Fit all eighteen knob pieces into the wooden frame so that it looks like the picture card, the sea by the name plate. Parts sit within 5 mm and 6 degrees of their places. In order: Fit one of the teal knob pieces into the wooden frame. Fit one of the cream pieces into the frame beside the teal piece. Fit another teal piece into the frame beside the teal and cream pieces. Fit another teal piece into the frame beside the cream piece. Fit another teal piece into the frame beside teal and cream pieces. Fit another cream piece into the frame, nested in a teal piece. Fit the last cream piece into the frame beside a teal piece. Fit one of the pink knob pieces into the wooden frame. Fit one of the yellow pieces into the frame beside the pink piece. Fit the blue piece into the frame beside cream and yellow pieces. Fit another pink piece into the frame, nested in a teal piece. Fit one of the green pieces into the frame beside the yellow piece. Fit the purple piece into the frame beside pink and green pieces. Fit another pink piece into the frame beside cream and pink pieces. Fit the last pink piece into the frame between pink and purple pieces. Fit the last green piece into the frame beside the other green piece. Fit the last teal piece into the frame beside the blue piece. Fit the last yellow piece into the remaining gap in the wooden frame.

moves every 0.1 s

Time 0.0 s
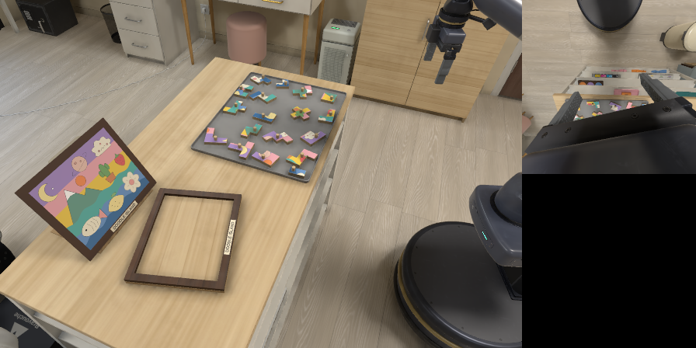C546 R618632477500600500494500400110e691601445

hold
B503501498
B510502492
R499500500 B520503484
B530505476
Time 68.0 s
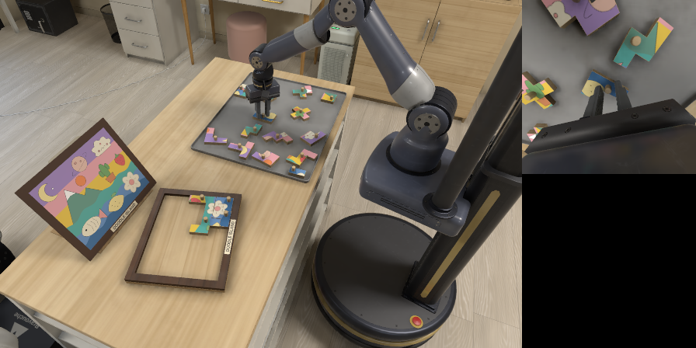C546 R501704521500600500408500461021e558591491

hold
hold
hold
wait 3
R501495500
R501489499
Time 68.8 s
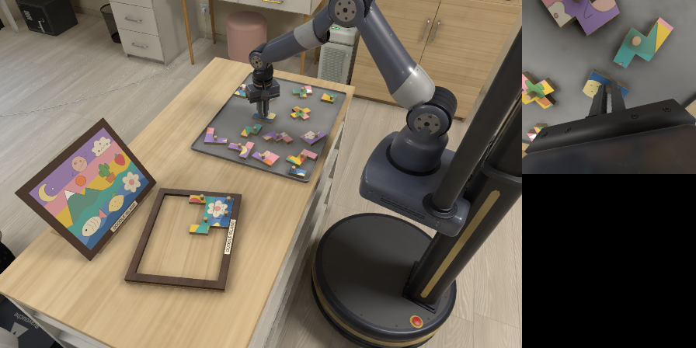C546 R501703521500600500408500461010e558591491

R501480498500499500500
R500474495500498500500
R498473486500494500500
R495477475500490500500
R492487462500485500500
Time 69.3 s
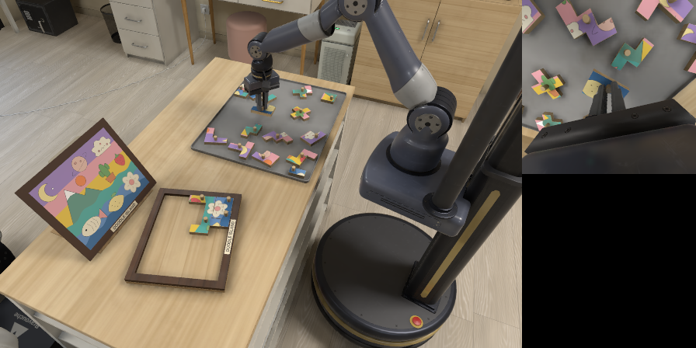C546 R499691515500600500412500453010e562585485

R489494450500480500500
R487497443500477500500
R487498438499475500500
R487499438499475500500
R486500438499475501500
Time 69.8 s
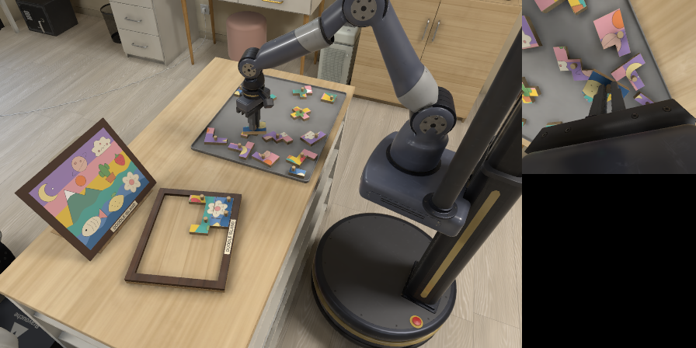C546 R493690484501600501440501420010e560582470

R486500439499475501500
R487499438500475500500
R487499440500475500500
R486499439499475500500
R487499438499475500500
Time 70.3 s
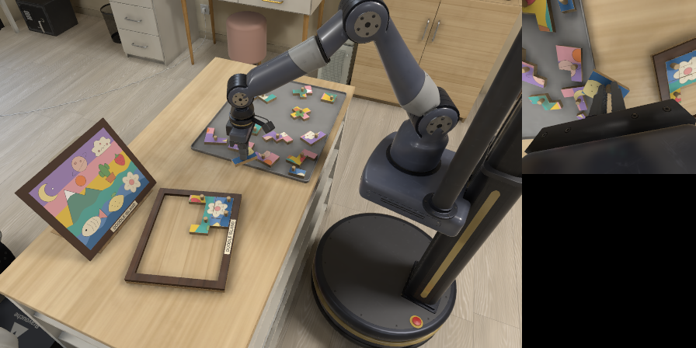C546 R486690450500600501483501401010e556584454

R487499438499475500500
R487500439499475500500
R486500440500476501500
R486499439500475501500
R486500439499475500500
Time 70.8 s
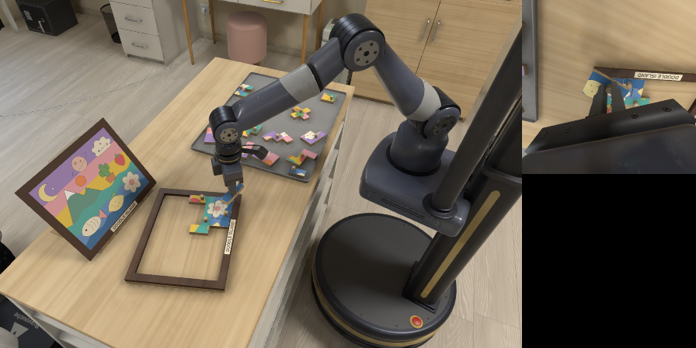C546 R479690415500600501531501405010e551593437

R487503443499477500500
R489506446500478500500
R491507457500482500500
R494507470499488501500
R497505484499493501500
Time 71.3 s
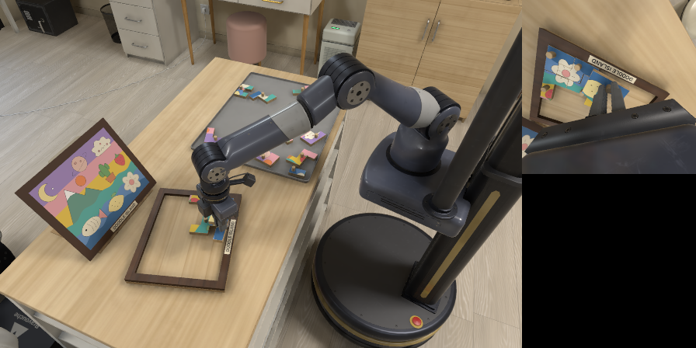C546 R473693389500600501563500422010e545607424

R499503493
hold
hold
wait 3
R501499501
R501499502
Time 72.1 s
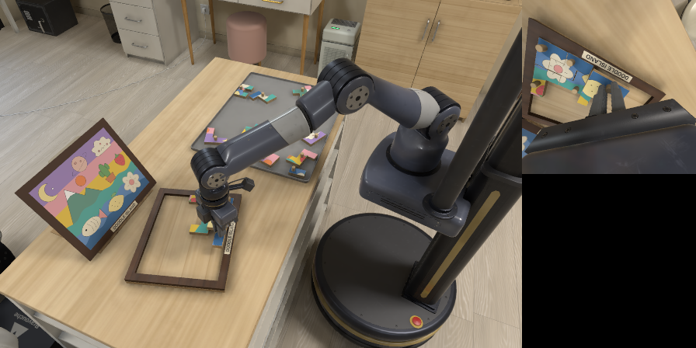C546 R473694388500600500565501424010e545608423

hold
hold
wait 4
R501501500500499499500
R500503500499499496500
R500504500499499494500
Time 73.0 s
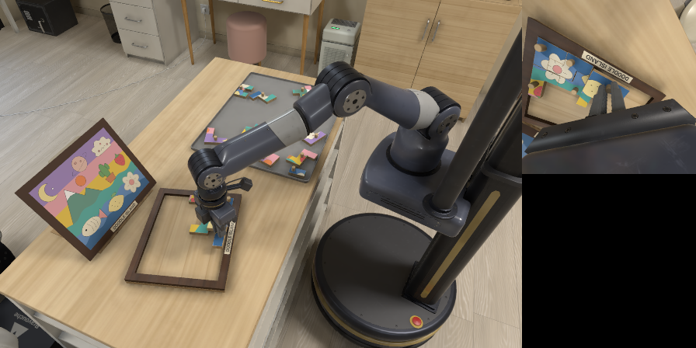C546 R473695388504600500565497424010e544610423

R500504501499499494500
R500504500499499494500
R501504500499499494500
R501505501
R501505501500499499500
